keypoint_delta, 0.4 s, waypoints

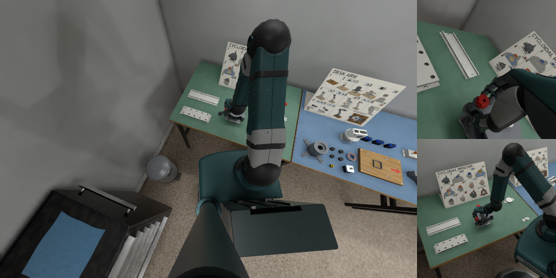R 127 800 511, 0 100 0, -5 0 100, 35, tips 15 24 125, 23 77 126, 4 72 126. Base. Camera 926, 0 93 36, 100 0 0

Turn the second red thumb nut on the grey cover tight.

R494501526499499506502500494t500500500i497491499m500497500 B500500499
